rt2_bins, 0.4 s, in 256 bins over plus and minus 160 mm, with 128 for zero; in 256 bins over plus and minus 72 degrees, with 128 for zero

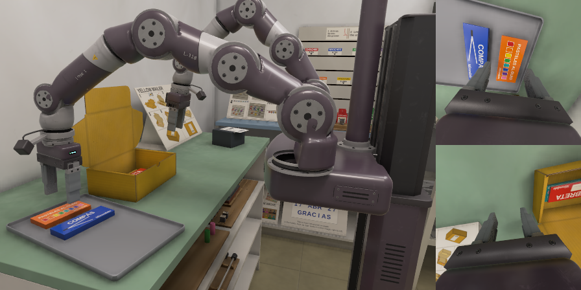R 526 -190 949, 16 0 -99, -1 100 0, 50. L 594 278 865, 4 1 -100, 98 -19 4, 72. Base. Camera 33 815 1161, 30 -92 -24, -95 -32 2

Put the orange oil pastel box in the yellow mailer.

0 128 128 128 128 128 128 119 130 129 126 128 128 128 60 128 128 128
